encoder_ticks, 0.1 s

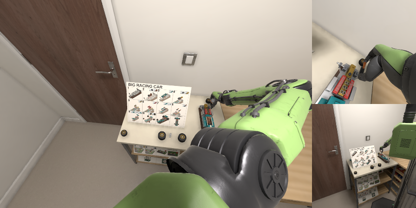R joints -53 81 71 -10 116, 277 -698 103, 5 -6 -100, 71 -70 8, 25, tips 14 19 124, 14 74 125, 7 45 63, -10 43 55. Torso joints 823. Base. Head -38 52. Camera 110 -47 771, 48 -38 -79, -61 -79 0
1442,2966,2858,1936,3365,25,14,19,124,14,74,125,7,45,63,-10,43,55,823,0,0,2048,1617,2640

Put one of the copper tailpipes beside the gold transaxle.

1421,2987,2859,1939,3391,10,16,40,120,18,53,120,7,45,63,-10,43,55,798,0,0,2048,1617,2640
